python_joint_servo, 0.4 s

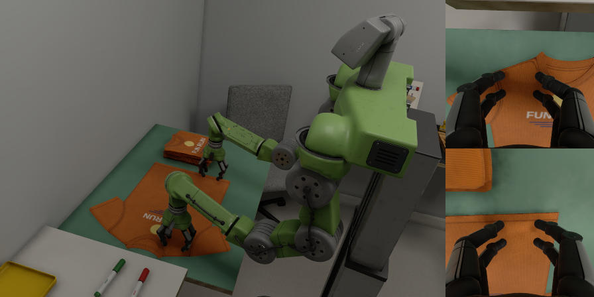R joints 8 -9 68 40 138 122 -58, 519 -260 42, 0 0 -100, -99 -13 0, 50, tips 18 -33 146, 18 33 147, -18 33 147, -18 -33 147. L joints -7 -18 56 69 129 136 -37, 462 153 41, 0 0 -100, 99 14 0, 50, tips 18 33 147, 18 -33 147, -18 -33 147, -18 33 147. Torso joints 704. Base. Camera 59 921 1001, 28 -79 -54, -91 -40 10
right.servo_j([0.140, -0.162, 1.181, 0.694, 2.409, 2.123, -1.004])
right.gripper.move(0.050)
right.move_thumb(0.018, -0.033, 0.146)
right.move_index(0.018, 0.033, 0.147)
right.move_middle(-0.018, 0.033, 0.147)
right.move_ring(-0.018, -0.033, 0.147)
left.servo_j([-0.117, -0.308, 0.972, 1.200, 2.247, 2.378, -0.639])
left.gripper.move(0.050)
left.move_thumb(0.018, 0.033, 0.147)
left.move_index(0.018, -0.033, 0.147)
left.move_middle(-0.018, -0.033, 0.147)
left.move_ring(-0.018, 0.033, 0.147)
torso.move(0.704)
base.move(0.000, 0.000, 0.000)

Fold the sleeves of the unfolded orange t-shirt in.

right.servo_j([0.140, -0.154, 1.137, 0.702, 2.436, 2.074, -0.976])
left.servo_j([-0.119, -0.296, 0.919, 1.211, 2.289, 2.319, -0.595])
left.move_thumb(0.018, 0.034, 0.147)
